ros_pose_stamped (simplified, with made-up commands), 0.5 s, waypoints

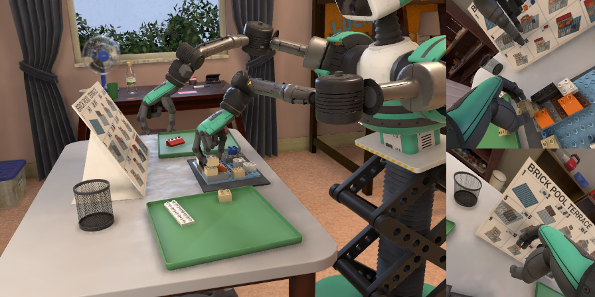R 684 -190 160, -1 -1 -100, 99 -17 -1, 44, tips 15 17 124, 24 76 125, 6 76 125, -10 40 66, -21 40 59. L 558 -102 86, 0 1 -100, -100 -2 0, 25, tips 15 -25 124, 23 -66 125, 6 -65 125, -10 -42 56, -22 -41 51. Base. Camera 831 966 459, -26 -92 -30, -96 29 -4
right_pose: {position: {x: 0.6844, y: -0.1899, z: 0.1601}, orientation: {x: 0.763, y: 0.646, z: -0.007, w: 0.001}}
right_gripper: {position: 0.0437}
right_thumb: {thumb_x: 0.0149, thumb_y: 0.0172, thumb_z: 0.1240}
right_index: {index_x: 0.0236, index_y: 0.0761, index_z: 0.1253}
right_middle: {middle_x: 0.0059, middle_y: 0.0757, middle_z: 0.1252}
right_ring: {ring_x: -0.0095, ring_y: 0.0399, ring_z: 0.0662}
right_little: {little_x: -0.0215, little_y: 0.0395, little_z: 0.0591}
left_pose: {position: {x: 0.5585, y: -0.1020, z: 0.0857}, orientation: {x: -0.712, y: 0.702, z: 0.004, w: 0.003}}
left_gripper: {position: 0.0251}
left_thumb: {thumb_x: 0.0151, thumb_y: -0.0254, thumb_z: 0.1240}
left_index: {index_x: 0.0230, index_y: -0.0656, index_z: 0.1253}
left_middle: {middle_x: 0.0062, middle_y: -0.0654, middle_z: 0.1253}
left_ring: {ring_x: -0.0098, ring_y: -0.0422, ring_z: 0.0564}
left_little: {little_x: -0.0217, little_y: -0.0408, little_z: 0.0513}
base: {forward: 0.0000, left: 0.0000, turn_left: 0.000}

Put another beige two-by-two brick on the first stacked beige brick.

right_pose: {position: {x: 0.6842, y: -0.1901, z: 0.1597}, orientation: {x: 0.763, y: 0.646, z: -0.007, w: 0.001}}
right_gripper: {position: 0.0440}
right_thumb: {thumb_x: 0.0149, thumb_y: 0.0170, thumb_z: 0.1240}
right_index: {index_x: 0.0236, index_y: 0.0764, index_z: 0.1254}
right_ring: {ring_x: -0.0095, ring_y: 0.0400, ring_z: 0.0663}
right_little: {little_x: -0.0213, little_y: 0.0395, little_z: 0.0592}
left_pose: {position: {x: 0.5608, y: -0.1070, z: 0.0818}, orientation: {x: -0.700, y: 0.714, z: -0.004, w: -0.005}}
left_gripper: {position: 0.0105}
left_thumb: {thumb_x: 0.0191, thumb_y: -0.0633, thumb_z: 0.1075}
left_index: {index_x: 0.0206, index_y: -0.0446, index_z: 0.1173}
left_middle: {middle_x: 0.0052, middle_y: -0.0454, middle_z: 0.1161}
left_ring: {ring_x: -0.0099, ring_y: -0.0424, ring_z: 0.0562}
left_little: {little_x: -0.0213, little_y: -0.0409, little_z: 0.0513}
base: {forward: 0.0000, left: -0.0001, turn_left: 0.000}
